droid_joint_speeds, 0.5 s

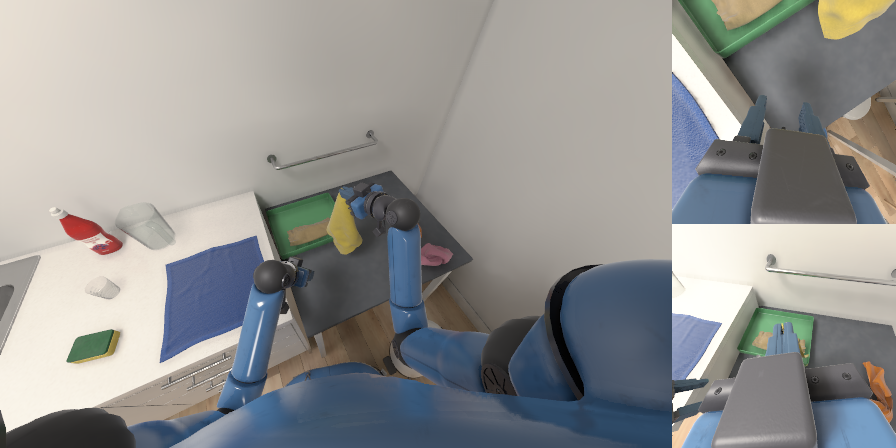R joints 1 9 132 26 -78 -27, 582 -126 1159, 81 42 -40, 51 -85 15, 3. L joints -25 -5 128 3 -94 -3, 440 37 967, 43 -25 -87, -48 -87 2, 48. Torso joints 717. Base. Head -10 52. Camera 104 -13 1635, 60 -11 -79, -17 -98 0

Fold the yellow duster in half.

[0.27, 0.02, -0.16, 0.60, -0.07, -0.74, 0.96, 0.13, -0.08, 0.01, 0.26, 0.26, -0.38, 0.49, 0.000, 0.000, 0.000, 0.000, 0.00, 0.00]
